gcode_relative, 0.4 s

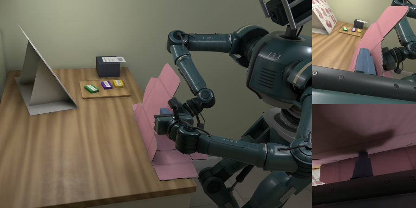R 484 -17 817, 83 1 -56, -1 100 1, 0. L 520 110 958, 3 -99 -10, -100 -3 -1, 0. Base. Camera 837 1043 1464, -27 -86 -44, -96 26 7

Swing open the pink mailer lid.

T2 G91 G1 X-65.9 Y-0.6 Z-34.8
